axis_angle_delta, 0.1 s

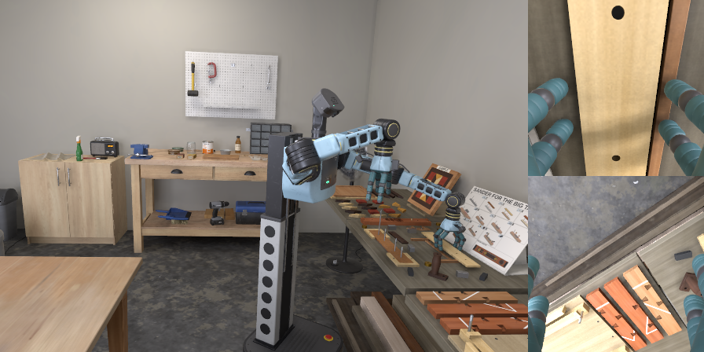R 386 -250 352, 0 0 -100, 0 100 0, 112, tips 19 -66 131, 19 66 131, -19 66 131, -19 -66 131. L 606 297 22, 0 0 -100, -83 -56 0, 72, tips 19 44 131, 19 -44 131, -19 -44 131, -19 44 131. Base. Camera 644 -1501 660, -48 85 -21, 86 50 4

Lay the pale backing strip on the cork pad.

right position: 0.0 0.0 0.0; rotation: -0.18 -0.98 0.02 0.1
left position: 0.0 0.0 0.0; gripper: 6.9; thumb: 0.0 -0.6 0.0; index: 0.0 0.6 0.0; middle: 0.0 0.6 0.0; ring: 0.0 -0.6 0.0
base: 0.0 0.0 0.0
